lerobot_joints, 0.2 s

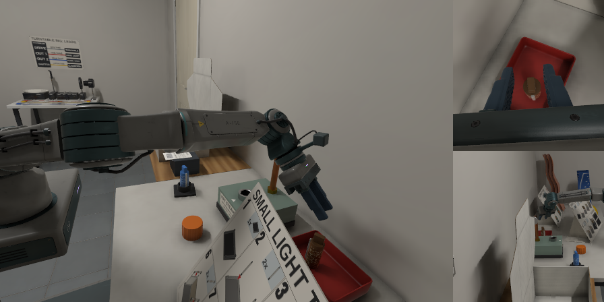R joints 55 72 77 65 -111 73 -101, 723 -408 171, 33 -62 -71, -89 -45 -2, 34. Torso joints 456. Camera 330 -661 462, 43 82 -38, 90 -44 7
{"j1.pos": 55.2, "j2.pos": 71.5, "j3.pos": 76.7, "j4.pos": 65.0, "j5.pos": -111.1, "j6.pos": 72.7, "j7.pos": -101.3, "grip.pos": 31, "t1.pos": 456.2}

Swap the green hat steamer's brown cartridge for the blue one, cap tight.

{"j1.pos": 56.6, "j2.pos": 68.4, "j3.pos": 79.9, "j4.pos": 70.6, "j5.pos": -106.6, "j6.pos": 78.2, "j7.pos": -97.9, "grip.pos": 31, "t1.pos": 456.5}
